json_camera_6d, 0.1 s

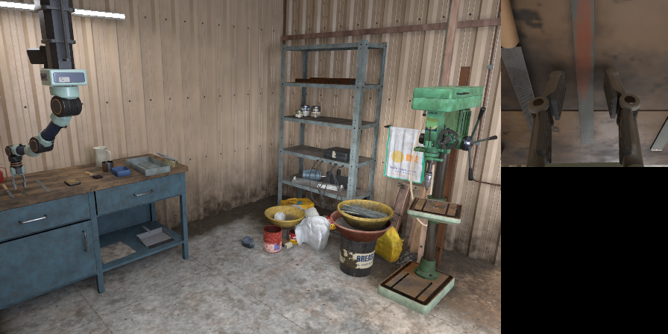R -1470 123 2335, 0 97 26, 70 -18 69, 40. Base. Camera 874, 0 -97 -26
{"arm": {"position": [-1.470, 0.123, 2.335], "rotation": [-0.711, -0.182, 0.679, 0.703, -0.181, 0.687], "gripper": 0.040}, "base": [0.000, 0.000, 0.000]}

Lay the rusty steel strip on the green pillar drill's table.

{"arm": {"position": [-1.467, 0.133, 2.336], "rotation": [-0.711, -0.194, 0.676, 0.703, -0.181, 0.687], "gripper": 0.040}, "base": [0.000, 0.000, 0.000]}
